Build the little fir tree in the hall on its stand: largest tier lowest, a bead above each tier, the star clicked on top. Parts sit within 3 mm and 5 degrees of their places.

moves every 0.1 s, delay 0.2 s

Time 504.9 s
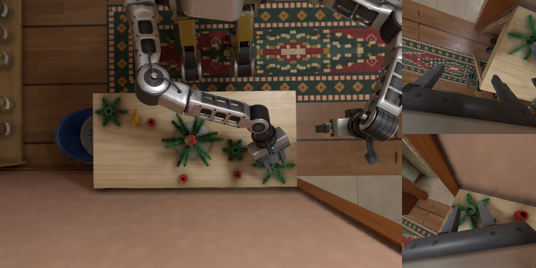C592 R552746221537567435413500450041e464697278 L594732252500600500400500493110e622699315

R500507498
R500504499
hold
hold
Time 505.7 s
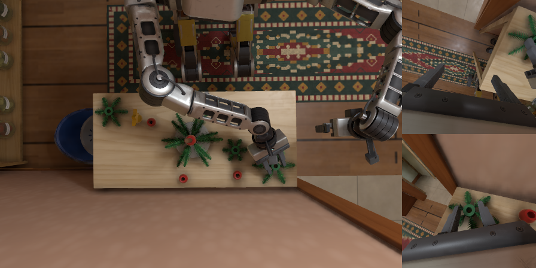C592 R553751220537567435413500451033e465699278 L594732252500600500400500493110e622699315

R500500500
R500494500
R498485501
R491472503500498500500
R483463505500497500500
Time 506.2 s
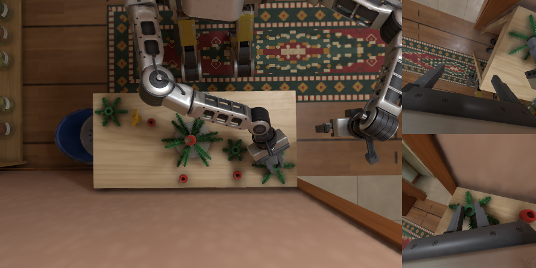C592 R553749220537567435413500451026e465697278 L594732252500600500400500493110e622699315

R476459508500496500500
R472459510501495500500
R470459510501495500500e464478509
R470459510500496500500
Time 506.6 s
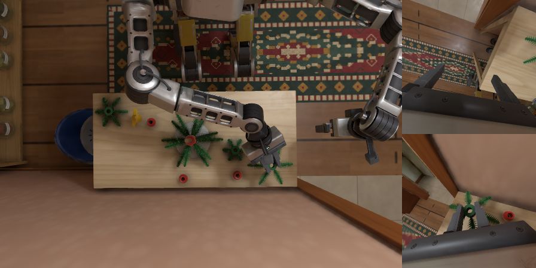C592 R546735223539566437415500447026e456691279 L594732252500600500400500493110e622699315

R470459510500496500500
R469460510500495501500
R469459510500495500500
R470459510500495500500
